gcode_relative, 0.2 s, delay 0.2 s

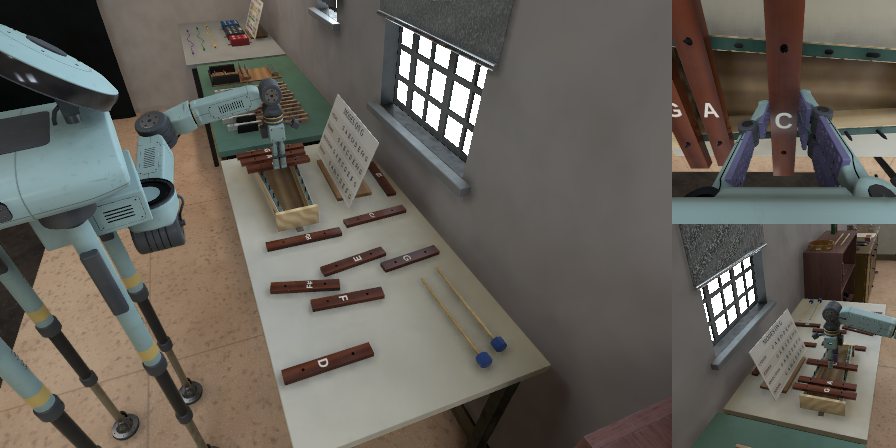R 664 287 117, 0 0 -100, -18 -98 0, 31. Base. Camera 243 -872 819, 38 68 -63, 87 -50 -1

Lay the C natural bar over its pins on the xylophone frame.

G91 G1 X0.2 Y-0.1 Z-4.5 A0.0 B0.0 C0.0 S0.5
